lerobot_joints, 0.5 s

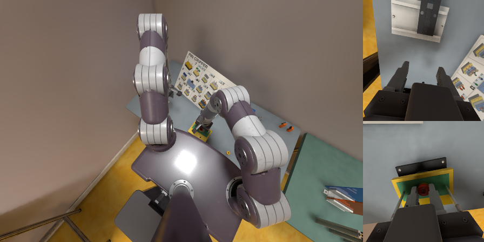R joints -48 54 32 83 0 11 49, 309 91 75, 0 0 -100, -1 -100 0, 26. L joints 36 47 16 114 -2 3 56, 325 380 148, 1 1 -100, 100 -1 1, 65. Torso joints 916. Base. Camera -10 36 917, 31 22 -92, 57 -82 0
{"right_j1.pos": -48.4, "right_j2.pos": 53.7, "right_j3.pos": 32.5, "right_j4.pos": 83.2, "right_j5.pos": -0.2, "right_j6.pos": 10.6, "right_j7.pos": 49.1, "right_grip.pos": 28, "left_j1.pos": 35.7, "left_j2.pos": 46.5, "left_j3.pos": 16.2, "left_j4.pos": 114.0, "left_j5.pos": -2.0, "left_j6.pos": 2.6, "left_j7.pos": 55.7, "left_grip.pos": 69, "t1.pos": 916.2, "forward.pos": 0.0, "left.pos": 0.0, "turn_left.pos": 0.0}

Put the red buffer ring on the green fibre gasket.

{"right_j1.pos": -48.5, "right_j2.pos": 54.9, "right_j3.pos": 32.6, "right_j4.pos": 82.4, "right_j5.pos": -0.1, "right_j6.pos": 10.1, "right_j7.pos": 49.0, "right_grip.pos": 0, "left_j1.pos": 35.7, "left_j2.pos": 46.5, "left_j3.pos": 16.2, "left_j4.pos": 114.0, "left_j5.pos": -2.1, "left_j6.pos": 2.7, "left_j7.pos": 55.8, "left_grip.pos": 69, "t1.pos": 916.2, "forward.pos": 0.0, "left.pos": 0.0, "turn_left.pos": 0.0}
